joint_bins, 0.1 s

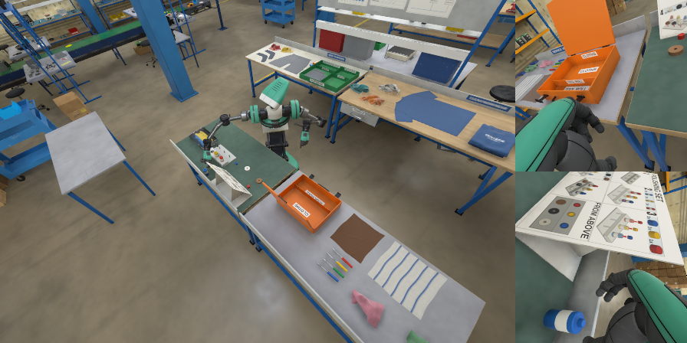R joints 55 91 -45 67 103 -43 -63, 510 -716 140, 21 -49 -84, 92 39 1, 58, tips 15 10 124, 24 83 125, 6 83 125, -10 40 66, -22 39 60. L joints 33 59 -4 136 63 -85 39, 450 203 183, 6 -19 -98, -98 19 -9, 23, tips 15 -21 124, 15 -73 125, 6 -43 74, -10 -40 66, -21 -39 60. Torso joints 196. Base. Camera 1903 -119 1656, -63 -6 -78, 5 99 -12

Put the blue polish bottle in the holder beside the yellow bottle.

128 127 128 126 128 128 127 155 128 128 128 128 128 128 128 128 128 128 128 128 128 128 128 128 128 128 128 128 128 128 59 128 128 128 128 128 128 128 128 128 128 128 128 128 128 128 128 128 128 128
